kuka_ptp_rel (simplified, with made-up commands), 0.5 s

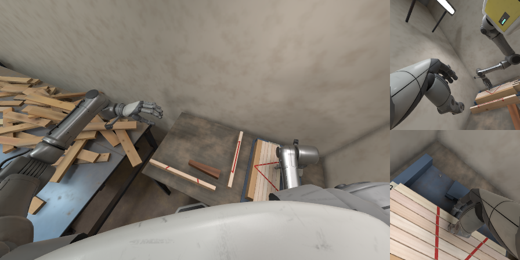R joints -16 14 22 111 7 -104 103, 284 -540 62, 25 34 -91, -51 -75 -42, 23, tips 15 31 134, 24 70 135, 6 70 135, -11 71 131. L joints 38 44 -34 85 145 -73 -81, 557 100 323, -21 -77 -60, 10 60 -80, 63, tips 12 -11 134, 25 -90 135, 6 -90 136, -11 -90 131. Torso joints 924. Base. Head -10 54. Camera 126 -13 804, 57 -10 -81, -18 -98 0

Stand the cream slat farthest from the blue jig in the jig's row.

R: PTP_REL {A1 -1.27, A2 1.95, A3 -6.98, A4 5.39, A5 -9.07, A6 -4.29, A7 -1.12}
R: GRIP(23.0)
R: SET_index({index_x 1.0, index_y 0.1, index_z 0.0})
L: PTP_REL {A1 -0.01, A2 0.05, A3 0.01, A4 0.09, A5 0.02, A6 0.04, A7 0.03}
L: GRIP(62.1)
